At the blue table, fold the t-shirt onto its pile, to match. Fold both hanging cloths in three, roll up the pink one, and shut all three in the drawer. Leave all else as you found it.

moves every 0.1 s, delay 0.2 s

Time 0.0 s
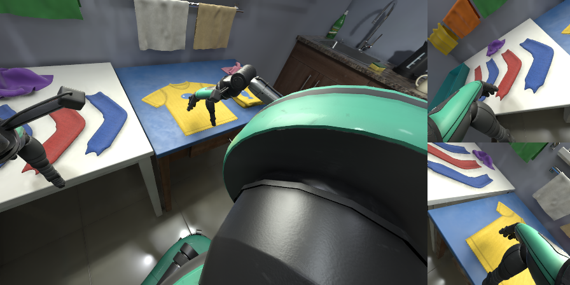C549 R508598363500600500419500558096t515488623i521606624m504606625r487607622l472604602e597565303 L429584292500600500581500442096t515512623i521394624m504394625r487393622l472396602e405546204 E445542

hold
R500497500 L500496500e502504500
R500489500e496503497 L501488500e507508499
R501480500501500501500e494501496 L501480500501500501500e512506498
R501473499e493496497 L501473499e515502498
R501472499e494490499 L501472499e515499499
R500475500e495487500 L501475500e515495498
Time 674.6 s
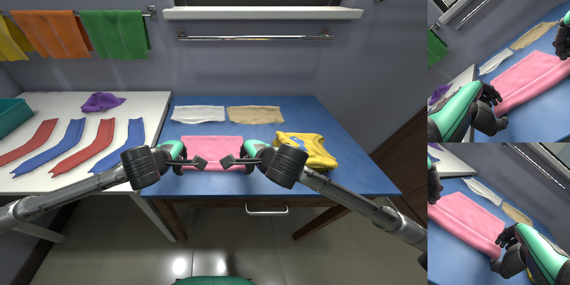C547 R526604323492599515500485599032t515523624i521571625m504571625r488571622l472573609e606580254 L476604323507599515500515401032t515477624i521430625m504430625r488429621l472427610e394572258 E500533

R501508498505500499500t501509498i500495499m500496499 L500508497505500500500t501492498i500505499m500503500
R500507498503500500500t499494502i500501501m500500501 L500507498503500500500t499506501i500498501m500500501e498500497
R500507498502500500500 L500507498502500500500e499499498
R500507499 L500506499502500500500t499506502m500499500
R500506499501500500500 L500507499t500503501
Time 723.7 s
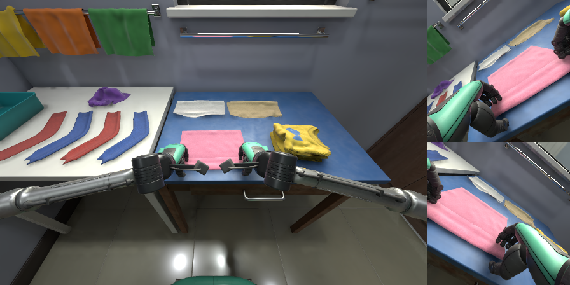C547 R527611327493598517499483599041t515519624i521575625m504575625r488576622l472577609e611566262 L476611326507598517501517401041t515481624i521425625m504425625r488424622l473422609e392564263 E500533

hold
R500501501t500504500i500498500m500498500r500497500l500497500 L500502501t500497500i500503500m500502500r500503500l500503500
R500502502t500506500i500496500m500495500r500494500l500495500 L500502502t500495500i500505500m500505500r500505500l500505500
R500502503501500500500l500495500 L500503503i500505500r500505500l500505500
R500502503502500500500t500505500i500496500m500495500r500494500l500495500 L500503504502500500500t500495500i500505500m500505500r500505500l500505500
R500502503502500500500t500504500i500496500m500495500r500494500l500495500 L500503503t500496500i500505500m500505500r500505500l500505500
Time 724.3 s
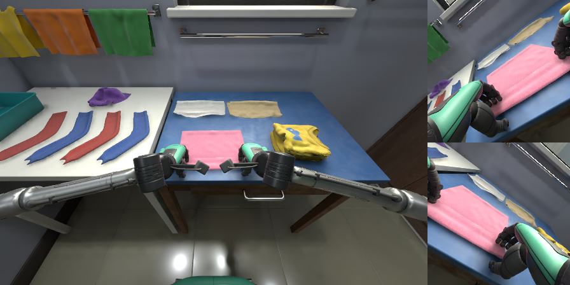C547 R527612327493598516499484599037t515521624i521573625m504573625r488573622l472575609e610566262 L476612327507598516501516401038t515480624i521427625m504427625r488427622l473425609e393564264 E500533

R500502504503500500500t500504500i500496500m500495500r500494500l500495500 L499503503503500500500t500496500i500505500m500505500r500505500l500505500
R500502504504500500500t500504500i500496500m500495500r500494500l500495500 L499503504504500500500t500496500i500505500m500505500r500505500l500505500
R500502503504500500500t500505500i500497500m500495500r500494500l500495500 L500503504505500500500t500496500i500505500m500505500r500505500l500505500
R500502503504500500500i500497500m500495500r500494500l500495500 L500503503505500500500t500496500i500505500m500505500r500505500l500505500
R500502504505500500500t499505500i500497500m500495500r500494499l500495500 L500503503505500500500t499495500i500506500m500505500r500505500l500505500
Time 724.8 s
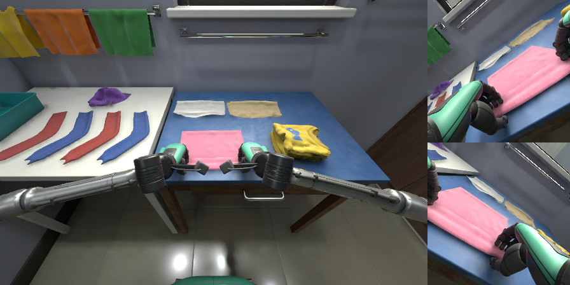C547 R527612329493598520499480598024t515527624i521567625m504565625r488564622l472567609e610567262 L476612328507598520501520402025t515475624i521435626m504435625r488435622l472433609e393565264 E500533

R500502503505500500500t499505500i500497500m500495500r500494499l500495500 L500503504505499500500t499496500i500506500m500505500r500505500l500505500
R501501503505500500500t499505500i500497500m500495500r500494500l500495500 L500503503505499500500t499496500i500506500m500505500r500505500l500505500
R501501503t500505500i500496500m500495500l500495500 L500502503t500496500i500506500m500505500r500505500l500505500
R501501504t500506500m500495500r500495500l500495500 L499502504502500501500t500495500i500506499m500505500r500505500l500505500e500497502
R500500504t500507500i500496501m500494500r500494500l500495500 L499501504t500495500i500507499m500505500r500505500l500505500e500497503
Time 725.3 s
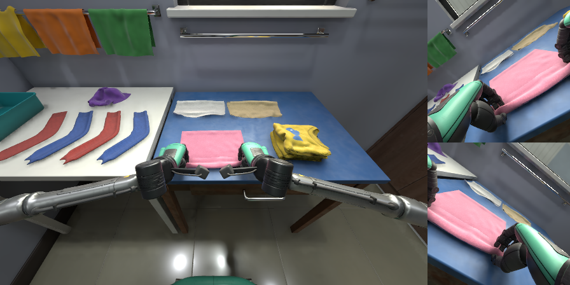C547 R527612330492596528499472596011t515534625i521562625m504558625r488554622l472559609e610568261 L476612330507596528501528404011t515469624i521443626m504442625r488443622l472441609e393566263 E500533

Rt500508499i500496500m500494499l500495500 L499501503t499493500i500507499m500506500r500505500l500505500
R500500502t499510499i500495500m500493499l501495500 L500501502500500500500t499498499m500506499r500505500l500505500
Rt499507499i500494500m500498499 Li500503499m500507499r500504500
Rt499505499i500494500 Lt501480494i499510496m500505497
Rt499505498i500492499 Lt503465487i498517493m501507495
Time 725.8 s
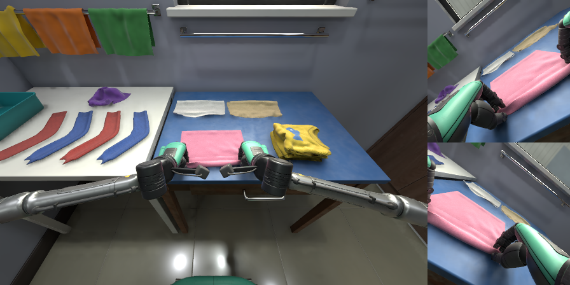C547 R527611332492595529499471596004t516537626i521557626m503553626r488547622l472551609e610568261 L476611331507595529501529404006t515469626i522449626m504448626r488450622l472449609e393565263 E500533

Rt500508498m501497499 Lt505456479i497522489m501510493
Rt501522492i499489495m501494497
Rt503537484i498483492m501490495 Li499522489
Rt505546477i498478489m501488494 Lm503510495
Rt505546476 Lt505460479
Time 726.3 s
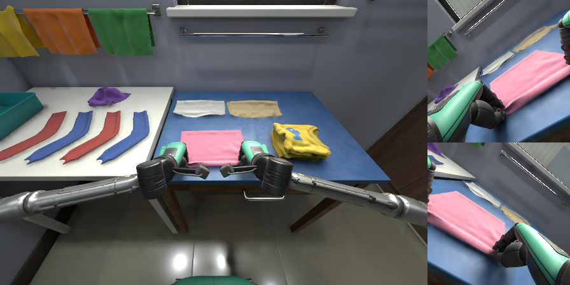C547 R527611332492595529499471596003t516535627i521553626m504553626r488547622l473549609e610568261 L476611331507595530501530404000t515465625i520450625m502450625r488452622l472451609e393565263 E500533

Rt506545477i501477489m501488494
hold
R500499501497500500500 L499500501497500500500
R500497502492500500500e498492508 L498498502491500500500
R501495503487500499500 L498496503486500500500
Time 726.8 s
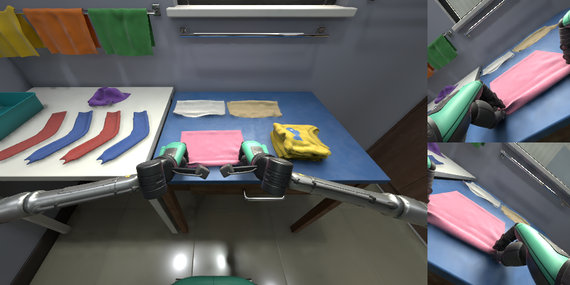C547 R527611332492595529499471596000t516538626i521554627m505553626r488547622l473549609e610568261 L476611331507595530501530404000t515465625i521450625m502451625r488453622l472451609e393565263 E500533

R501494503485500499500 L498494504485500500500
R500494503485500500500 L499494503485500500500
R500494503486500500500 L499495503486500500500
R501495504486500500500 L500496503486500500500t505460479
R501496503485500500500 L500496503486500500500
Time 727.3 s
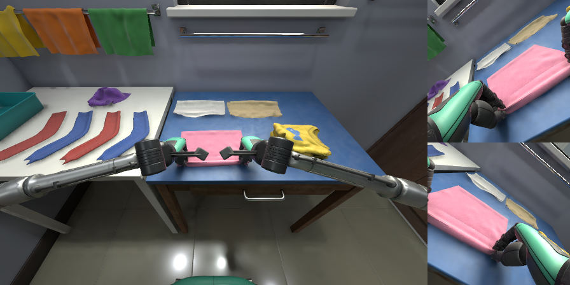C547 R527610332493599509499491600000t516538626i521554627m506553626r488547622l473549609e609564266 L476609331507599509501509400000t515465625i521451625m502451625r488453622l472451609e394562267 E500533

R500497503485500500500 L499496503485500500500
R500497503486500500500 L499497503486500500500
R501498503486500500500 L499498503486500500500
R501499503486500499500 L500498503486500500500
R500499503486500499500 L499499504486500500500
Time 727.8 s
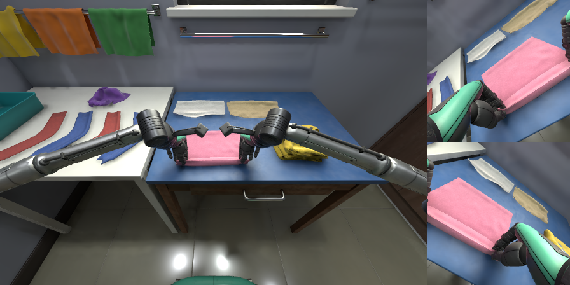C547 R527608333493599486499514599000t516538626i520553626m506552626r488547622l473549609e604562271 L476608332507599486501486401000t515464625i521451625m502451625r488453622l472451609e398560272 E500533

R500500503486500500500 L499500503485500500500e512495512
R500500503485500500500 L500500503485500500500
R501500503485500500500 L500499503486500500500
R501500503485500500500 L500500503486500500500
R500501503485500500500e484495512 L499500503485500500500
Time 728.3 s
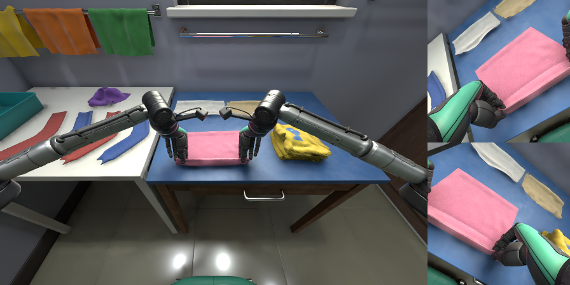C547 R527607333493591460499540592000t516538626i520553626m506552626r488547622l473549609e598561277 L476607333508591460501459409000t515464625i521451625m502452625r488453622l472451609e404559278 E500533

R500501503485499499500 L499501503485500501500
R500501503485499499500 L499501503485500501500
R500501502489500500500 L500501502488500500500
R500500501494500500500
hold
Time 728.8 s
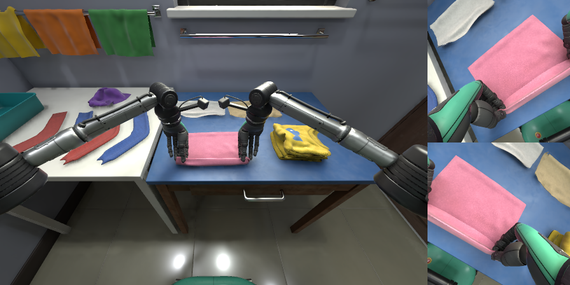C547 R527608334494579439499561579000t516537626i520552626m506551625r488547622l473549609e589560283 L476608333508579440501439420000t515464625i521451625m502452625r488453622l472451609e412558283 E500533

hold
hold
R501500501493500500500 L499500499493499500500
R501499501487499500500 L499499499486499500500
R500499502484498500500 L500499499484499500500
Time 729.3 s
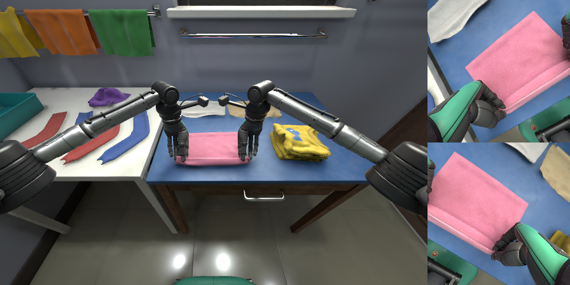C547 R527607334494574433499567574000t516537626i520552626m506551625r488547622l473549609e587560284 L476607334508574434501433425000t515464625i521451625m502452624r488453622l472451609e414558284 E500533

R500499502486498499500i499478489 L500499500486499500500
R500500501489499499500 L499499500490499500500
R500500500493499500500 L499499500493499500500
R500501501496499500500 L499501501495500500500
R501502502497500500500 L500502502497500500500
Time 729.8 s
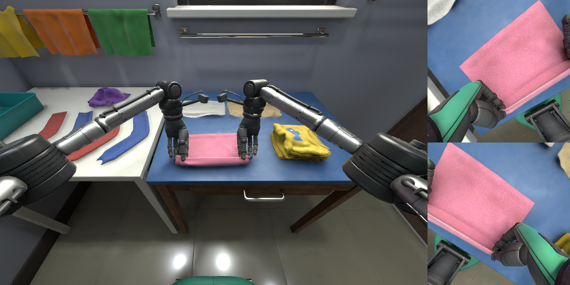C547 R527607334496557418498582557000t515537626i520552626m506551625r488547622l473549609e577558289 L476607333510557419502418442000t515464625i521451625m502452624r488453622l472451609e423558288 E500533

R500503504 L500503504
R500504505 L500503505
R500503506 L500502506
R501502506 L500501506
R501501507501500499500 L499501507501500500500
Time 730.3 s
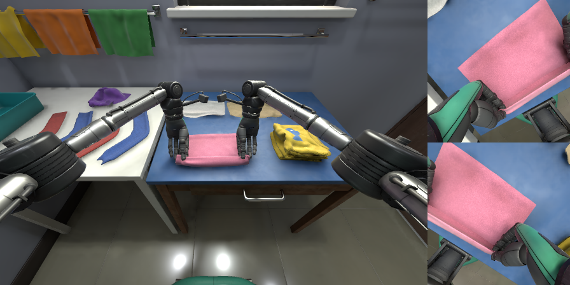C547 R527607336495553415498585553000t515537626i520552626m506551625r488547622l473549609e572558290 L476607334510553416502416447000t515464625i521451625m502452624r488453622l472451609e426558289 E500533

R500500507502499499500 L500501507
R500500507503499500500 L499501507503500500500
R501500508505500500500 L499500508505500500500
R500500508506500500500 L500500508506500500500
R500500508507500500500 L500499508507500501500
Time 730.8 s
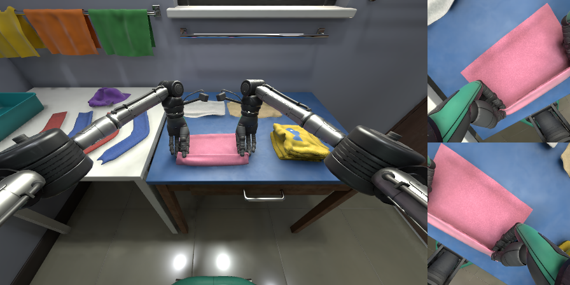C547 R527608340496555417498583555000t515537626i520552626m506551625r488547622l473549609e569557291 L476608338510555417502416445000t515464625i521451625m502452624r488453622l472451609e430557290 E500533

R501500507507500501500 L500500507508500501500
R501500507507500501500 L500500507508500500500
R500500506508500500500 L500500506507500500500
R500500505507500500500 L500500505507500500500
R500499503505500500500 L499500503
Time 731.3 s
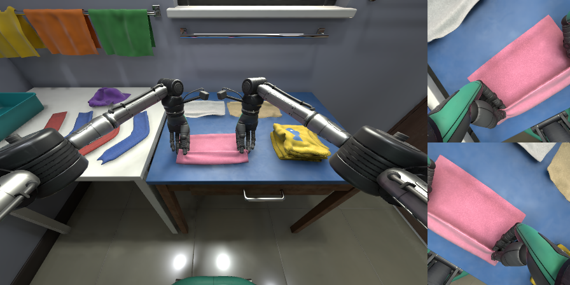C547 R527609344496564423497576564000t515537626i520552626m506551625r488547622l473549609e571557291 L476609342510565424502424435000t515464625i521451625m502452624r488453622l472451609e427557290 E500533

L499500501502500500500
hold
R501500500
hold
R501499499504500500500t504540480i499482491m499492495r499502500l499502500 L501499499504500500500t504464482i497519491m503507496r500498500l500498500
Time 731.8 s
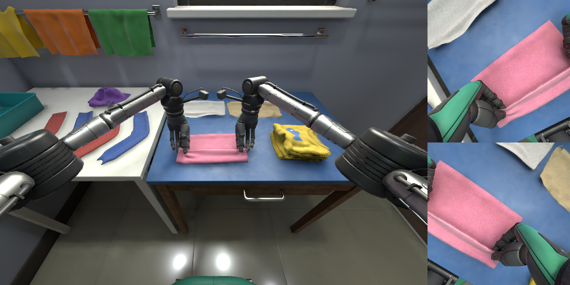C547 R527609346496570428497572570000t515537626i520552626m506551625r488547622l473549609e574557290 L476609344510569429502428430000t515464625i521451625m502452625r488453622l472451609e426557289 E500533

R500498497511501501500t502520491i500497497m499503498r499511501l498508501 L501498496512500501500t502482492i499500499m502497499r499493501l499491501e478500493
R499497495517501501500t500496497i500512500m499515500r499520500l498519501e534504488 L501497494518500501500t500504498i500486500m500483501r500484500l499481501e469500488
R499498496520500501500t499486498i499512499m499512499r500520500l500520500e534503486 L501498495520500500500t499513500i500482501m500479501r500483500l500480500
R499498498520500501500t499482499i500515499m499515500l501513499e529502486 L501499498519500500500t499517501i499482500m501484500l501487499
R500500500520500501500i500510500m500508501l501507499 L500501500519500500500t499511501i499490499r500491500l501494499
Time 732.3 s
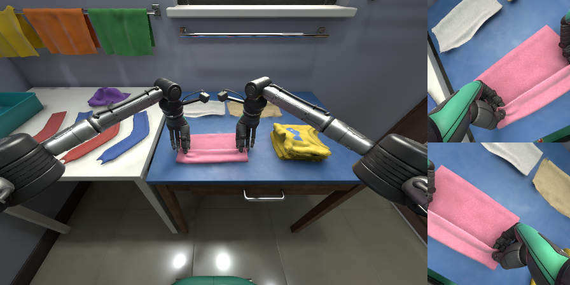C547 R527609345495581441498559581007t516538624i521560626m504561625r487562622l471562610e582558287 L476609343509581442503442419007t516463623i521442626m503441625r487442622l471437610e418557287 E500533

R500501500519500501500t500496500i500504500m500504501 L500501501519500500500t500503500i500497499m500499500
R500502500519500501500t500500501 L500502500520500501500
R500502500520500501500i500499500 L500502500520500501500i500501500
R501501501520500501500 L500502500520500500500
R501501500520500501500t500501500 L500502500519500500500
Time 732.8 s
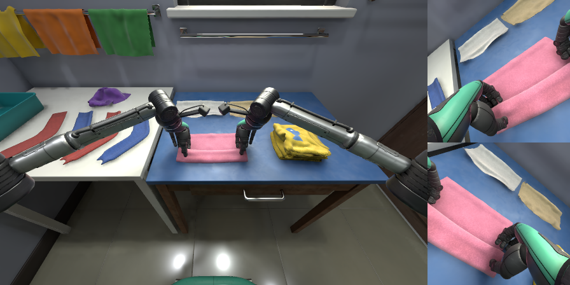C547 R527610346494595469497531595033t515523624i521570625m504570625r487570622l472573609e594560280 L476610344508595470504469405032t515477624i521429625m504430625r487430622l472428609e407558280 E500533

R500500500519500501500 L501500500519500501500
R500501499516500501500 L501500499516500501500
R500501500509500500500 L500500500510500500500t500499500
R500501500504500500500 L500501500
hold
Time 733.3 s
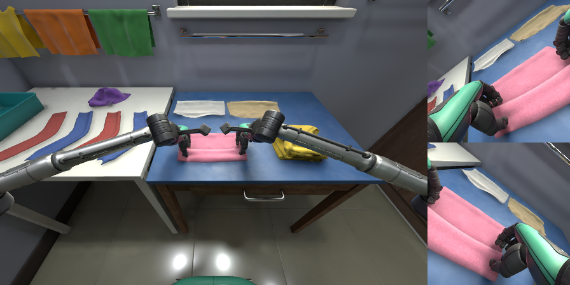C547 R527610348493600502496498600032t515523625i521570625m504570625r487570622l472573609e602563273 L476610346506600502504502400032t515477624i521430625m504430625r487430622l472428609e401561274 E500533

hold
hold
R500498501t500498500i500503500m500503500r501503499l501503500 L500498501501500500500t500502500i500497500m500497500r500497500l500497500
R500496503501500500500t500494500i500506500m500506500r501506499l501506500 L500495503t500507500i500494500m500494500r500494500l500494500e499495502
R500493503t500493499e501495502 L500493503501500500500t500507500
R500492502502500500500t500494499l500503500 L500492502501500500500t500506500
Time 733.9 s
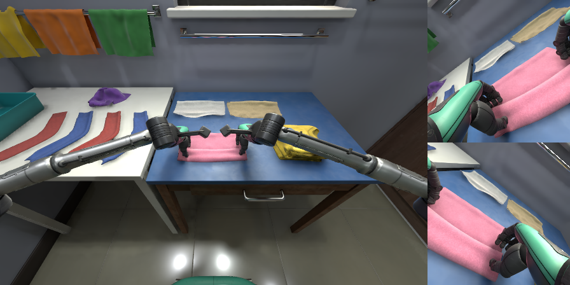C547 R527610348493600505496495600033t515523625i521571625m504571625r487571622l472573609e603563272 L476610346507600506504505400032t515477624i521429625m504429625r487429622l472427609e400562274 E500533

R500491502t500497500 L500491501502500500500t500502500
R500490501502500500500t500500501 L500490501t500499500
R500489501502500500500t500502501 L500490501502500500500
R500489501503500500500t500502500 L500489502503500500500
R500488501503500500500 L500488501503500500500
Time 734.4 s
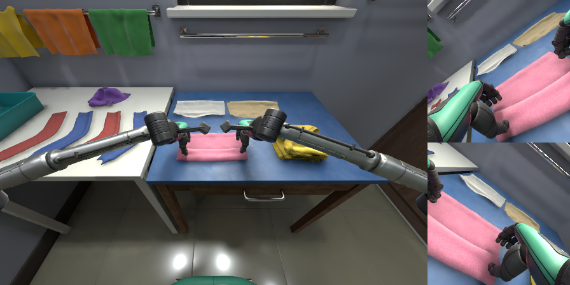C547 R527607349493599507496492600046t515516624i521576625m504576625r488576621l473579609e603562273 L476607347507599508504508400045t515484624i521424625m504424625r487424622l472422609e400559274 E500533

R500488501503500500500 L500488501503500500500
R500492500 L500492500
R500497500
hold
hold
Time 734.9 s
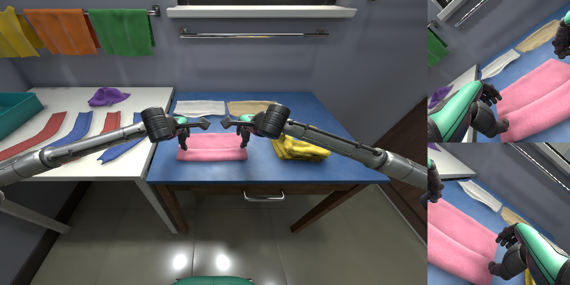C547 R527601350493599512496487599043t515518624i521576625m504576625r488576621l473579609e604560273 L476601348507599513504512401043t515482624i521424625m504424625r487424622l472422609e399558274 E500533

R500500496500501500500t500494500i500506500m500506500r500506500l500506500 L500500496500501500500t500506500i500494500m500494500r500494500l501495500
R500500491t500488500i500511500m500511500r500512500l500511500 L500500492t500511500i500489500m500489500r500489500l501489500
R500501489499501500500t500488500i500512500m500512500r500512500l500508500 L500501490499501500500t500512500i500488500m500488500r500488500l500488499
R500501489 L500502491
R500503491m500503500l500502499 L500503493
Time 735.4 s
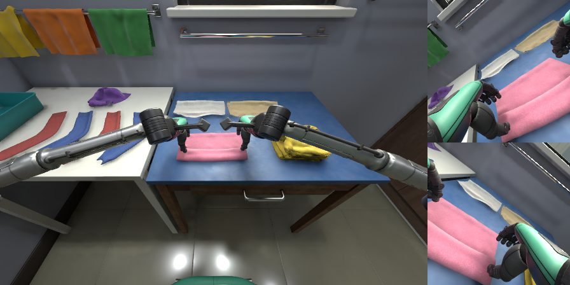C547 R527601348493599512497487599055t515512624i521582625m504582625r488582621l473585610e604561272 L476601346507599513503512401054t515488624i521418625m504419626r487418622l473415610e398558273 E500533

R500504492499500500500 L501503493499501500500
R500506493498500500500 L501505493498501500500
R500507494498500500500 L500508494
R500510495l499504499 L499510495
R500511496499500500500 L500511496499500500500
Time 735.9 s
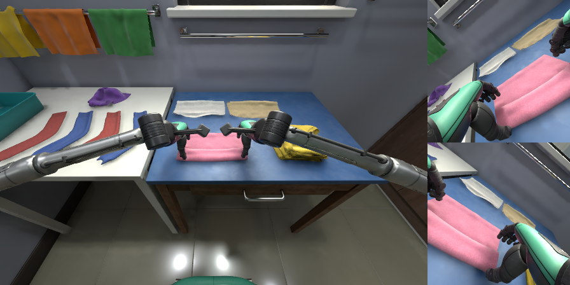C547 R527603343493599510498490599070t515505624i521589625m504589625r488589621l473587610e606561271 L476603342507599510502510401069t515495624i521411625m504411625r487410622l473410609e397559272 E500533

R500511497e500501500 L500510498
R500509499 L500509499
R500508500 L500508500e501500501
R500508500 L500508500
R500507500 L500507500
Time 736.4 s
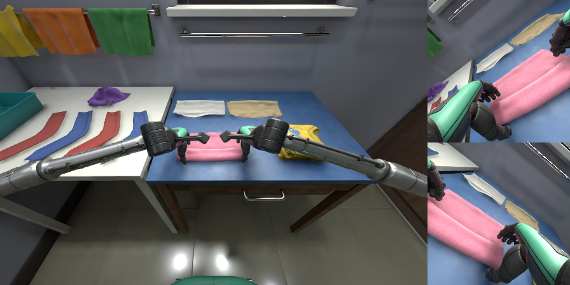C547 R527608342493599509498491600070t515504624i521589625m504589625r488589621l472591609e606562270 L476608341507599509502509400069t515495624i521411625m504411625r487410622l473410609e397561271 E500533

R500506500 L500506499
L500503500
R500501500
hold
hold
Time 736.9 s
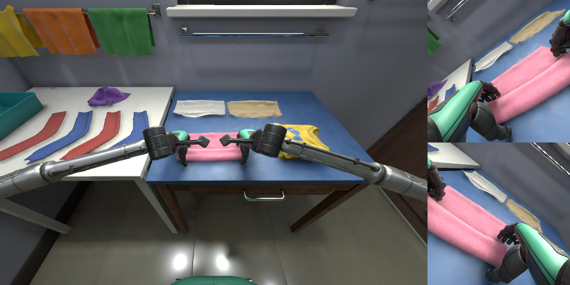C547 R527611342493599509498491600070t515504624i521589625m504589625r488589621l472591609e605563269 L476611341507599509502509400069t515495624i521411625m504411625r487410622l473410609e397561271 E500533

Rt500506500i500494500m500494500r500494500l500494501 Lt500493500i500506500m500506500r500505499l500504500
Rt500512500i500488500m500489500r500488500l500489501 Lt500487500i500511500m500511500r500510499l500510500
R500500500501500500500t500512500i500487500m500488500r500488500l500488500 L500500500501500500500t500487500i500512500m500512500r500512500l500509500
Rt500511500i500488500m500488500r500489500l500490499 Lt500489500i500512500m500512500r500512500l500506499
R500500500501500500500t500505500i500497500m500498500r500495500l500495500 L500500499501500500500t501488498i500506499m500503499r500506500l499504499
Rt501520496i500490498m500495498r500495500l500496500 Lt502474493i500513497m500507498r500505500l500506500
R500500500501500500500t503533490i500483496m500491497r500495500l500495500 L500500500501500500500t504465487i500519495m500510497r500505500l500506500
